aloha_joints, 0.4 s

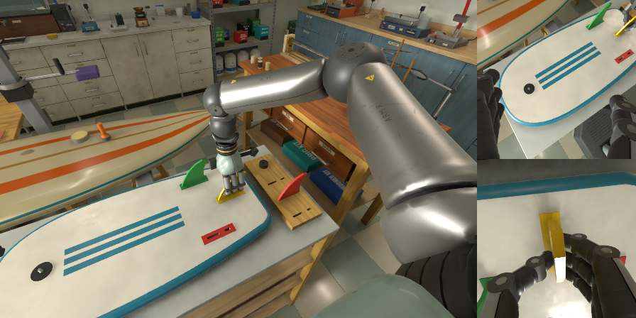R joints 102 31 -121 84 -70 18 -36, 559 -230 80, -12 0 -99, -99 2 12, 0, tips 0 -10 143, 23 7 146, 0 8 146, -23 8 146. L joints 9 105 26 143 -61 17 -147, 429 253 370, 53 -34 -78, -59 -80 -5, 126, tips 0 76 145, 23 -74 147, 0 -74 147, -23 -74 147. Torso joints 763. Base. Head -27 43. Camera 123 -35 654, 65 -33 -69, -45 -89 0
[0.157, 1.831, 0.462, 2.502, -1.071, 0.305, -2.561, 1.00, 0.000, 0.076, 0.145, 0.023, -0.074, 0.147, 0.000, -0.074, 0.147, -0.023, -0.074, 0.147, 1.789, 0.533, -2.117, 1.472, -1.229, 0.322, -0.634, 0.00, 0.000, -0.010, 0.143, 0.023, 0.007, 0.146, 0.000, 0.008, 0.146, -0.023, 0.008, 0.146, 0.763, 0.000, 0.000, 0.000, -0.470, 0.758]

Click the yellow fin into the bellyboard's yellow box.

[0.149, 1.842, 0.465, 2.494, -1.062, 0.307, -2.562, 1.00, 0.000, 0.076, 0.145, 0.023, -0.074, 0.147, 0.000, -0.074, 0.147, -0.023, -0.074, 0.147, 1.777, 0.526, -2.121, 1.463, -1.223, 0.321, -0.636, 0.00, 0.000, 0.017, 0.127, 0.023, -0.011, 0.138, 0.000, -0.010, 0.138, -0.023, -0.007, 0.139, 0.761, 0.000, 0.000, 0.001, -0.468, 0.758]
